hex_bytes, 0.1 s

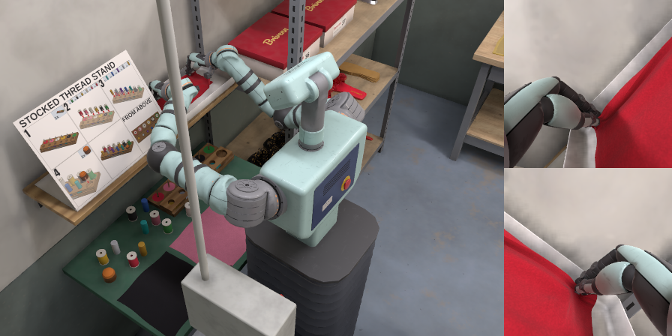R -258 1094 1605, -45 87 19, -67 -47 58, 0, tips 14 35 106, 19 43 106, 4 40 106. L -364 1093 1448, -37 88 29, 69 47 -55, 0, tips 12 -36 105, 18 -42 106, 3 -40 105. Base. Camera 1544, -2 71 71, 100 2 0

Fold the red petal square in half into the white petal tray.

800800800800800800FF97F37C981C80482A8167FE82780D7FC807803800800800FFF7F582E8178047DB8167FF7DD815800800800
